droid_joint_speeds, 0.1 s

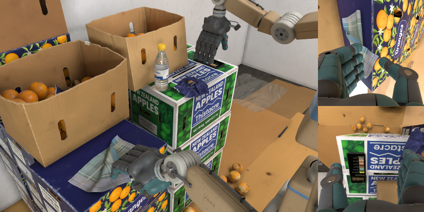R joints 59 22 49 20 -108 -87, 681 -311 1003, -1 0 -100, 0 100 0, 156, tips 0 -96 181, 43 93 184, 14 93 184, -14 93 184, -43 93 184. L joints -18 40 114 24 -46 21, 468 441 873, 73 5 -68, -68 -6 -73, 42, tips 0 35 180, 43 -32 184, 14 -32 184, -14 -32 184, -43 -32 184. Torso joints 585. Camera -17 809 1569, 57 -59 -57, -72 -70 0

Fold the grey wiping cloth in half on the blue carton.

[0.00, 0.00, 0.00, 0.00, 0.00, 0.00, 0.00, 0.000, 0.000, 0.000, 0.000, 0.000, 0.000, 0.000, 0.000, 0.000, 0.000, 0.000, 0.000, 0.000, 0.000, 0.000, 0.01, -0.20, -0.20, -0.03, 0.14, -0.21, 0.73, 0.000, 0.000, 0.000, 0.000, 0.000, 0.000, 0.000, 0.000, 0.000, 0.000, 0.000, 0.000, 0.000, 0.000, 0.000, 0.000]
